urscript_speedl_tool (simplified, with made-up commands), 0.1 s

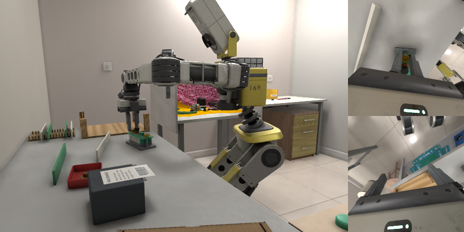R -32 107 1296, 0 100 0, 1 0 -100, 110. L -177 217 995, 0 100 0, 89 -1 45, 21. Base. Camera 1022, 0 17 99, 100 2 0

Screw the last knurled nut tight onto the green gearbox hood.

right: speedl(in_tool([0.000, 0.000, 0.000, 0.00, 0.00, 0.00]), a=5)
right: rq_move(0)
left: speedl(in_tool([0.000, 0.010, 0.000, 0.00, 0.00, 2.01]), a=5)
left: rq_move(255)
set_base([0.000, 0.000, 0.00])
